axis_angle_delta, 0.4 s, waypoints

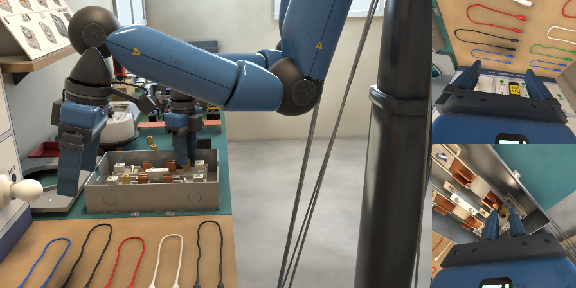R 381 -72 74, 0 0 -100, -58 -82 0, 25. L 526 305 203, 24 5 -97, -1 100 5, 94. Base. Camera 303 926 475, 0 -94 -35, -100 1 -3

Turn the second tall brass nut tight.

right position: 0.0 0.0 0.0; rotation: 0.00 0.00 1.00 13.1
left position: 0.0 0.1 0.0; rotation: -0.87 0.50 -0.01 0.3
base: 0.0 0.0 0.0
